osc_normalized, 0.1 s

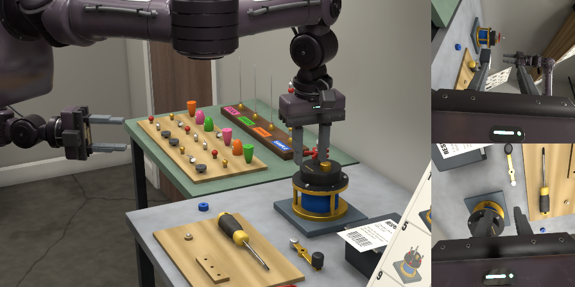R 394 -505 182, 3 4 -100, -83 55 0, 37. L 297 -78 160, 51 -86 0, 0 0 100, 50. Base. Camera -629 -1207 693, 69 63 -36, 67 -75 -4

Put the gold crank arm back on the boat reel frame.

[-0.070, -0.035, -0.121, 0.008, -0.019, 0.036, 0.33, 0.000, 0.000, 0.000, 0.000, 0.000, 0.000, 0.10, 0.000, 0.000, 0.000]
